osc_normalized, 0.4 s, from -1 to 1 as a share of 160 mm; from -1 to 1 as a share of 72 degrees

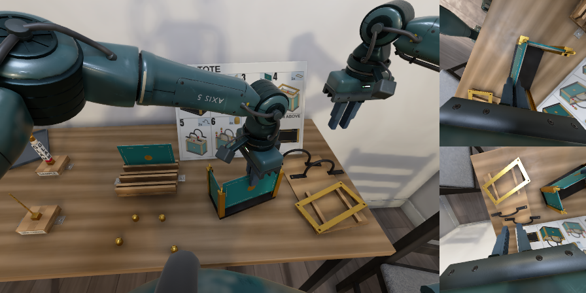R 463 -353 222, 0 -1 -100, 5 100 -1, 17. L 405 -137 124, 0 0 -100, 97 24 0, 4. Base. Head -9 43. Camera 111 -13 523, 72 -11 -69, -15 -99 0

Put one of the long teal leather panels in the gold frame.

[0.000, 0.000, 0.000, 0.000, 0.000, 0.000, 0.69, 0.001, 0.000, -0.145, 0.000, 0.000, 0.000, 1.00, 0.000, 0.000, 0.000, 0.000, 0.000]
